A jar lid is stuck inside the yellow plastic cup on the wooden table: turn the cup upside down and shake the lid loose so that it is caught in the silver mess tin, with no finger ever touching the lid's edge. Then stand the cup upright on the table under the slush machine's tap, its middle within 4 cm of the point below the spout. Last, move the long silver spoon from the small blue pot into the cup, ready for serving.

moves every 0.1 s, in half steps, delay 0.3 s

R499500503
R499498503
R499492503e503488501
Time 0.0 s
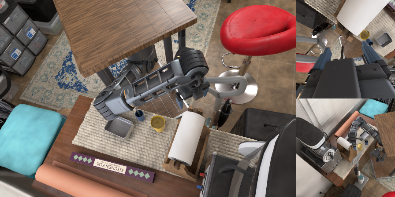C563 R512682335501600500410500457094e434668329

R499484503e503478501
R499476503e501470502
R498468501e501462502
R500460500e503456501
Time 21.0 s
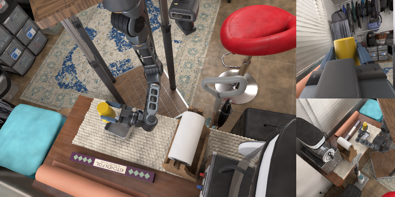C563 R408712343409464522523502597065e467745419

R522304502499484548500
R512418504502494521500
hold
R499498503
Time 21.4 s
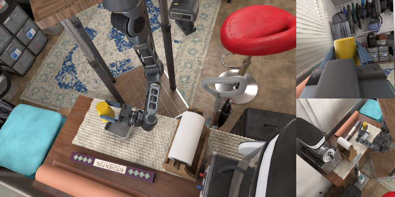C563 R409699343413454519519504598065e467745420

R501478502501500508500
R513360495502500540500
R525280493505500562500
R505452502501500515500
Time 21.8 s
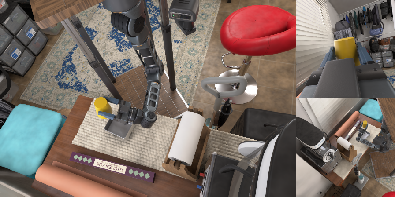C563 R410695343415450517518503598065e467745420

R476694509496502450500
R463836510494512412500e534496528
R466822511497522415500e510498492
R494568507501506480500e502500495
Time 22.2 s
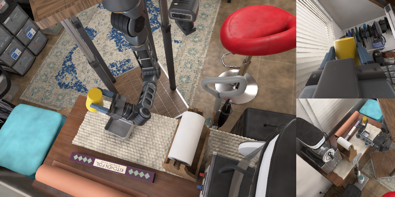C563 R410689342419444517518504598065e465746419

R521292498500484549500e500500506
R537162496503484585500e479502484
R539192496506494583500
R511432502503500520500
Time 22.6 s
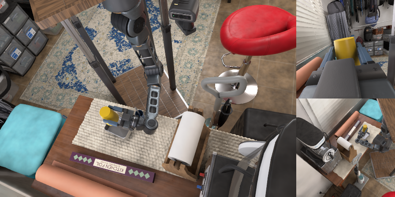C563 R408706343411459520521502598065e467745419

R478690509497502452500
R463832510496512416500
R466818511498522417500e509500495
R493568505499506481500
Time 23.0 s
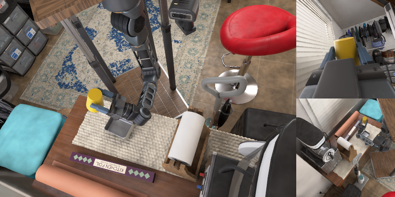C563 R410689342418446518518504598065e465746418

R521290498500484551500
R537160496503482585500
R540194498506494581500
R511428502502500523500
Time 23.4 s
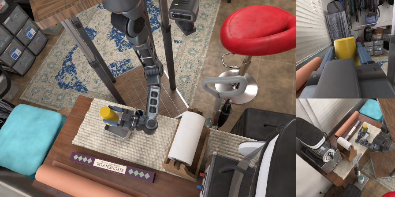C563 R408706343411458520521502598065e467745419

R479690508498502451500e535496536
R465832509496512416500e537496529
R466816511496522418500
R491570505499506481500
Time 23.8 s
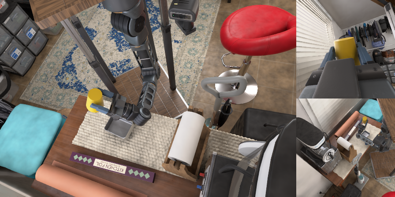C563 R410690342418446517518504598065e466746419

R520292497502484549500
R536162495504484584500
R540194498506496583500
R512434504502500521500
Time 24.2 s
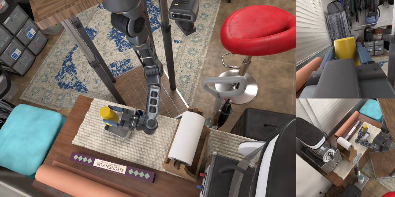C563 R408706343411459520521502598065e467745419

R480686510497502452500e537496535
R465832509496512416500e539496528
R466814511499522419500
R493564505499506481500
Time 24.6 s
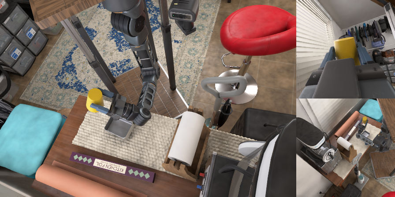C563 R410690342418446518518504598065e465746419

R520290497500484549500
R536158495503482587500
R539192496508494583500
R511434502503500520500
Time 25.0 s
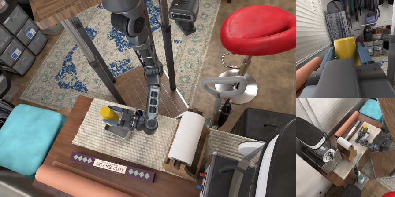C563 R408706343411459520521503598065e466745419

R478690510497502452500e537496535
R463832510496512416500e537496529
R466820511498522417500e508500493
R493568505499506481500e498500494
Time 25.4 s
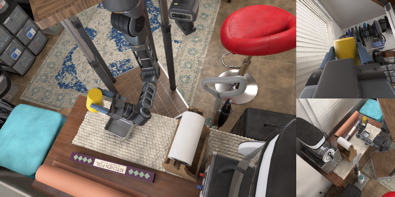C563 R410689342418445517518504598065e465746419

R522290496500484551500e498500505
R536162495504484584500e476502483
R537192496506494583500
R510432503502500521500
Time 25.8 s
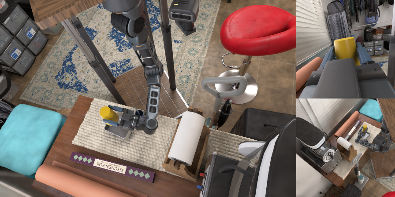C563 R408706343411459520521502598065e467745419

R480688510497502452500
R466832511496512416500e533496530
R468812510499522419500e508500493
R491568505501506480500e502500493
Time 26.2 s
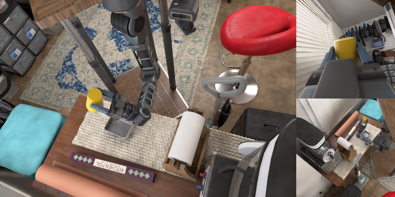C563 R410690342418446518518505598065e465746419

R518314497500484545500e502500510
R522302502499484548500e502498510
R512410504
hold
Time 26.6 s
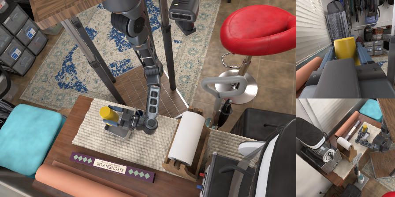C563 R408708343411460520521502598065e467745420

R501496502
R503476501501500508500
R515360494502500540500
R525280493505500562500
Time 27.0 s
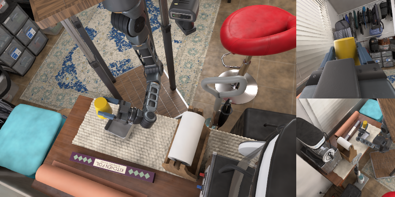C563 R410697343414452518519504598065e467745420

R505450502501500515500
R476694509498500449500e535496536
R463836510495512414500e535496529
R466820511496522418500e505500492
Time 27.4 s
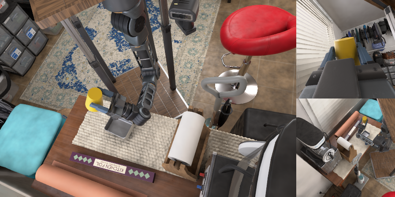C563 R412673342427434517518506598065e462746415

R491568505498506479500e498500494
R520294497502484549500e498500507
R536162495504484584500e478502483
R540192498506494583500
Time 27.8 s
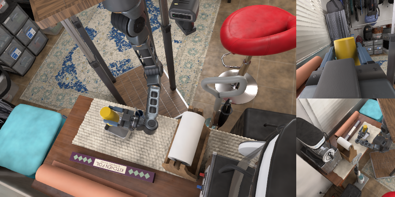C563 R407722343408470524526499597065e467746419

R510434505502500521500
R478690509497502452500
R465830509496512416500
R468816510498522417500e506500493
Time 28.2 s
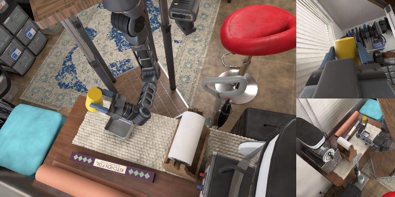C563 R412674342426435517517506598065e463746415

R493568505501506480500e504500494
R520290497500484551500e502500506
R537158496503484587500e479502484
R538192498506494583500
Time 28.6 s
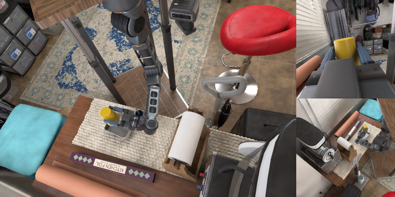C563 R407723343408471524526499597065e466746419

R510432503502500521500
R479688508497502452500
R465834509495512414500e532498528
R468818512498522417500
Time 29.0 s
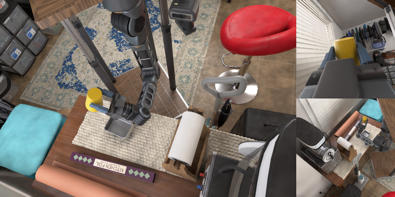C563 R412674342426435517517506598065e462746415

R491568505501506480500
R520292497500484549500
R536160495503482585500
R539194496506494583500
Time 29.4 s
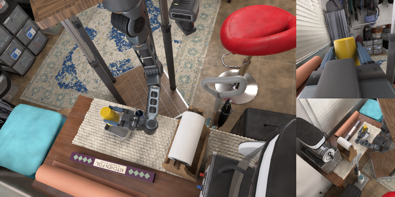C563 R407722343408470524526499597065e466746419

R511434502503500520500
R480686510497502452500e534496534
R464834512495512414500e537496531
R466814511497522420500e506498493
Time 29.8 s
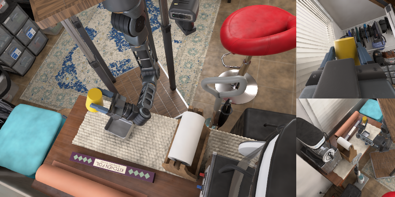C563 R412674342426435517517506598065e462746415

R493570503501506480500e498500494
R520292497500484551500e498500507
R537162496503484585500e479502484
R540192498506496583500
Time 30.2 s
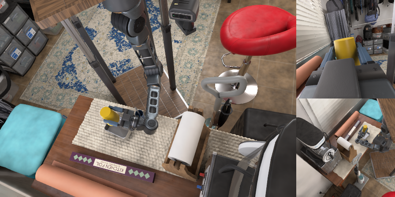C563 R407722343408470524526499597065e466746419

R510434503503500520500
R478688509498502451500
R465830509496512416500
R468814510497522420500e505500492
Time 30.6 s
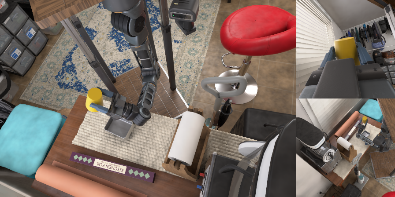C563 R412674342426435517517506598065e463746415

R493572505499506481500
R520292497500484549500
R536162495504484584500
R538192498508494583500
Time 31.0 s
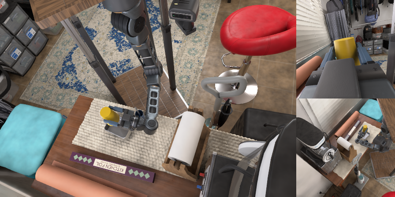C563 R407722343408470524526499597065e466746418

R512426504502500523500
R480690510497502452500e534496534
R465832509496512416500e534498528
R466816511498522417500e505500492
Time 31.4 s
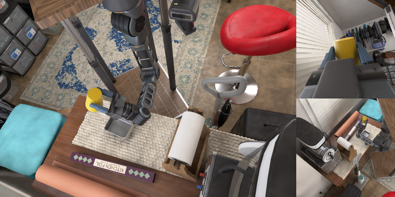C563 R412674342426435517517506598065e462746415

R491570504498506479500e498500494
R519312499498484546500
R524300501499484548500
R512412504502494523500
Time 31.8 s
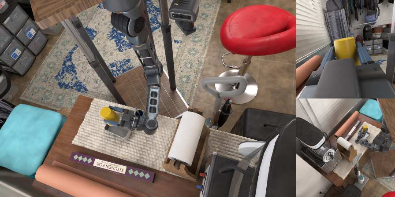C563 R406723343408471524526499597065e466746418

R503482501
hold
hold
hold
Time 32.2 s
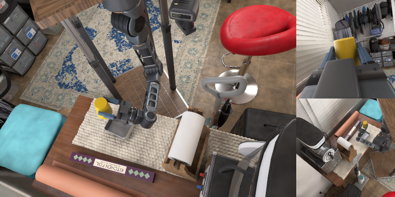C563 R410697343414452518519503598065e467745420

hold
R499498503
hold
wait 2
R513362495502500538500
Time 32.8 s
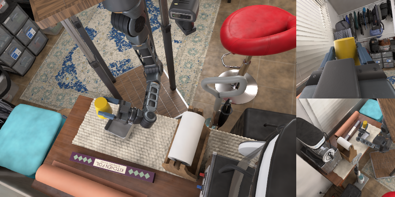C563 R410697343414451518518503598065e467745420

R527268492505500564500
R507442502502500516500
R478692509496502450500e532496533
R463834510495512414500e532498526
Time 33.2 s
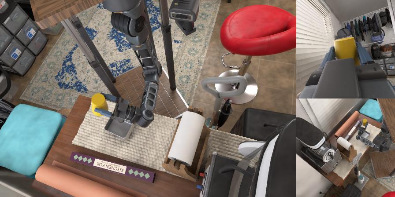C563 R412672342428433517517506598065e462746415

R466816511496522418500e503500492
R493572505498506479500e498500494
R520290497500484549500e500500504
R535162495504484584500e478502483
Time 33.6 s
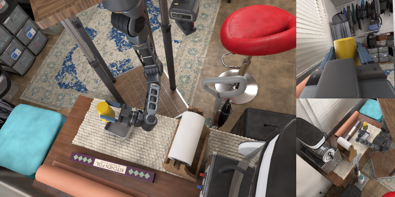C563 R406724344407472525526499596065e466746419

R538196498507496581500
R512430504502500523500
R480688510497500452500
R465836509495512414500e532498528
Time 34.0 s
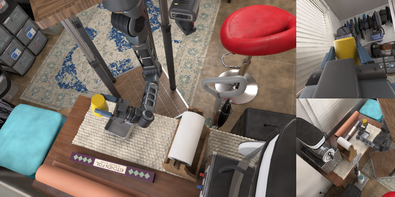C563 R412672342427434517518505598065e462746415

R468814510497522420500
R491566505499506481500
R520288497500484551500
R536160495505484586500
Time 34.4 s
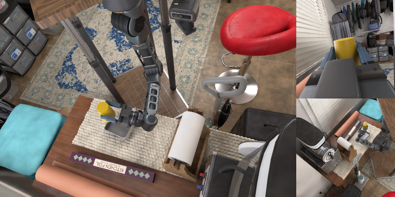C563 R407725344407472525526499596065e466746418

R537198496507496581500
R510428503502500521500
R480690510497500452500e535496536
R466834511496512416500e537496531
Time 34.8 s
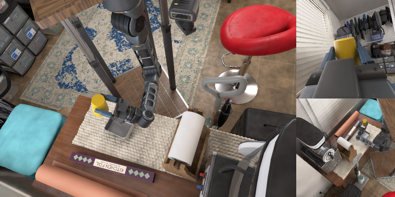C563 R412672342427434517518506598065e461746415

R468814510497522420500
R491570504501506480500
R520288497500484549500
R537160496503484585500
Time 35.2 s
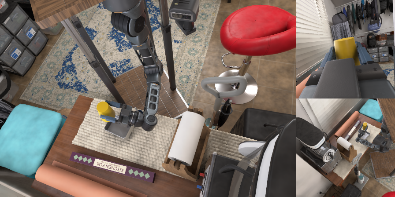C563 R406725344407472525526499596065e466746418

R537196496507496581500
R510434503503500520500
R480688510497502452500e535496536
R466832511496512416500e535496529
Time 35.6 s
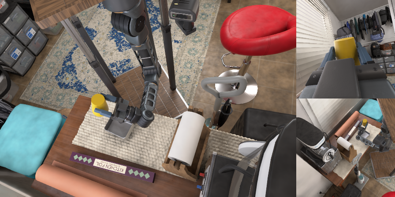C563 R412672342427434517518506598065e461746415

R468814510497522420500e506500493
R493566503499506481500
R520290497500484551500
R535160495505482586500
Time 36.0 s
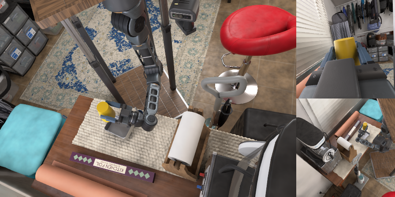C563 R407724344407472525526499596065e466746419

R537196496507494581500
R511432502502500521500
R480686510497502452500e532496533
R465832509496512416500e535496529
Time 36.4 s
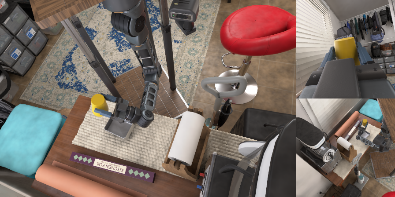C563 R412673342427434516517505598065e462746415

R468816510497522420500
R493566505499506481500
R520288497500484551500
R535160495505484586500
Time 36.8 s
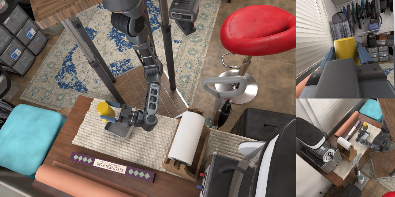C563 R406725344407473525526499596065e466746418

R537190496508496583500
R511434502503500520500
R480686510497500452500e533496536
R466832511495512414500e535496529
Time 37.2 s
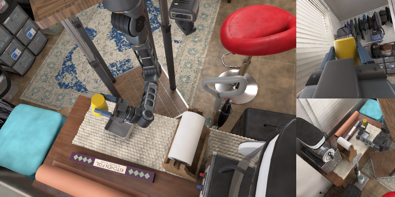C563 R412673342427434517518505598065e461746415

R468814510497522420500e505500492
R493568503499506481500e498500494
R519314499500486545500e502500510
R522300502499484548500
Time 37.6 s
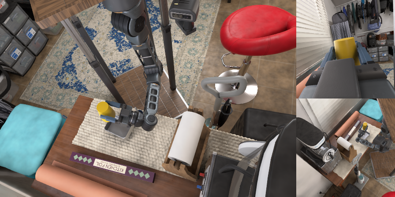C563 R407724344407473525526499596065e466746419

R512414504
hold
hold
R513360495505500541500
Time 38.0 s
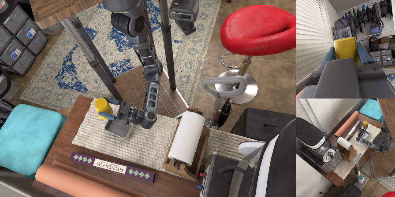C563 R410697343414453518518504598065e466746420

R525266493506500566500
R505438502500502517500
R478692509496502450500e530496533
R465836509495512414500e533496530
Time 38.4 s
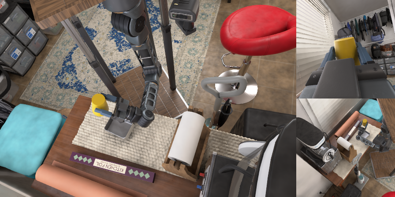C563 R412672342428433516517505598065e462746415

R468814510496522418500
R491568505501506480500
R520292497500484549500
R536162495503484585500
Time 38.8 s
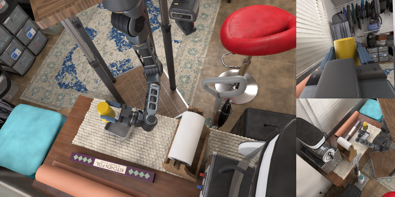C563 R407724344407472525527499596065e466746418

R537192496506494583500
R510432505503500520500
R480688510497502452500e533496536
R465834509495512414500e535496529
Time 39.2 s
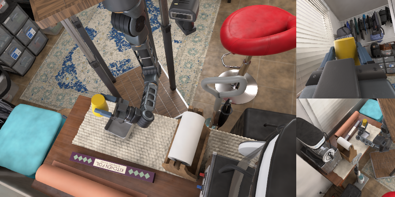C563 R412672341427434517517506598065e461746415

R466816511498522417500
R491570505501506480500
R520292497500484551500
R536160495503484587500
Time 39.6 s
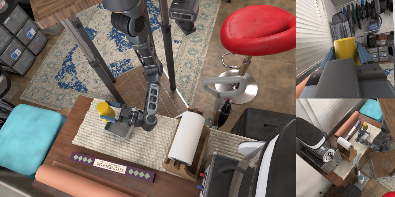C563 R406724344407473525526499596065e466746419

R539196496506494581500
R511430502502500521500
R480686510497502452500e533498535
R465834509497512415500e536498531
